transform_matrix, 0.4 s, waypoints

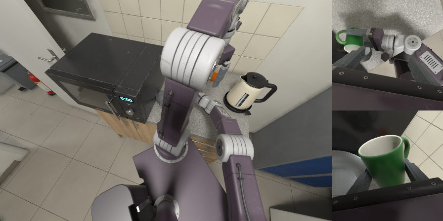R 295 505 131, -14 96 -23, 68 27 69, 76. L 315 349 331, 0 0 -100, 0 -100 0, 110. Camera -27 64 711, 24 46 -86, 89 -46 0
right matrix: -0.723 0.676 -0.143 0.295 0.058 0.266 0.962 0.505 0.689 0.687 -0.232 0.131; gripper: 0.076
left matrix: 1.000 -0.001 0.000 0.315 -0.001 -1.000 -0.002 0.349 0.000 0.002 -1.000 0.331; gripper: 0.110

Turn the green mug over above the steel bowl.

right matrix: -0.900 0.413 -0.138 0.296 -0.052 0.213 0.976 0.511 0.432 0.886 -0.170 0.133; gripper: 0.066
left matrix: 1.000 -0.001 0.001 0.316 -0.001 -1.000 -0.001 0.348 0.001 0.001 -1.000 0.331
